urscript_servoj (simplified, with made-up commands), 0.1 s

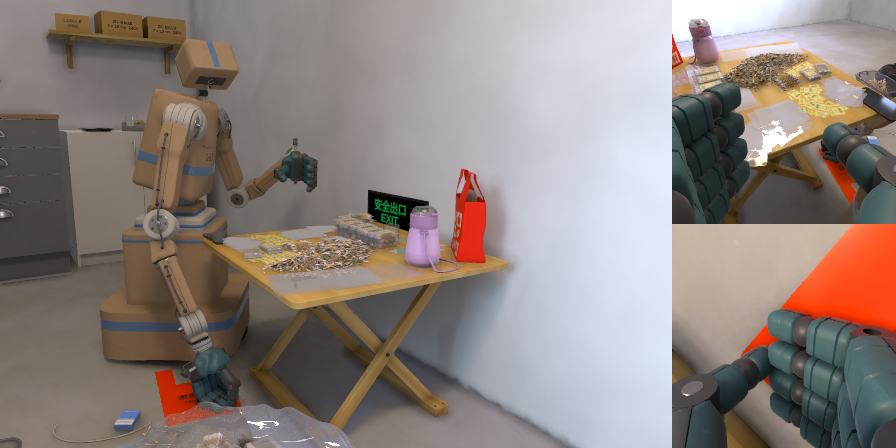R joints 4 21 37 74 -5 144, 278 -521 14, 40 -20 -89, -80 40 -45, 0, tips 0 -22 180, 43 -3 174, 14 -3 174, -14 -3 174, -43 -3 174. L joints 24 20 125 87 -79 45, 469 7 662, 9 -97 -24, -100 -9 0, 75, tips 0 52 180, 43 -49 184, 14 -49 184, -14 -49 184, -43 -49 184. Torso joints 137. Camera 591 -1979 883, 2 98 -20, 100 -1 1
right: servoj([0.0770, 0.3717, 0.6502, 1.2850, -0.0854, 2.5155])
right: rq_move(255)
right: set_thumb([0.000, -0.022, 0.180])
right: set_index([0.043, -0.003, 0.174])
right: set_middle([0.014, -0.003, 0.174])
right: set_ring([-0.014, -0.003, 0.174])
right: set_little([-0.043, -0.003, 0.174])
left: servoj([0.4200, 0.3457, 2.1832, 1.5197, -1.3853, 0.7773])
left: rq_move(133)
left: set_thumb([0.000, 0.052, 0.180])
left: set_index([0.043, -0.049, 0.184])
left: set_middle([0.014, -0.049, 0.184])
left: set_ring([-0.014, -0.049, 0.184])
left: set_little([-0.043, -0.049, 0.184])
set_torso([0.137])

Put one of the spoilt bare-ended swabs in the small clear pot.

right: servoj([0.0827, 0.3701, 0.6344, 1.3591, -0.0870, 2.4394])
right: rq_move(254)
right: set_thumb([0.000, -0.009, 0.177])
right: set_index([0.043, -0.002, 0.174])
right: set_middle([0.014, -0.002, 0.174])
right: set_ring([-0.014, -0.002, 0.174])
right: set_little([-0.043, -0.002, 0.174])
left: servoj([0.4209, 0.3454, 2.1834, 1.5191, -1.3857, 0.7782])
left: set_thumb([0.000, 0.051, 0.180])
left: set_index([0.043, -0.049, 0.183])
left: set_ring([-0.014, -0.049, 0.183])
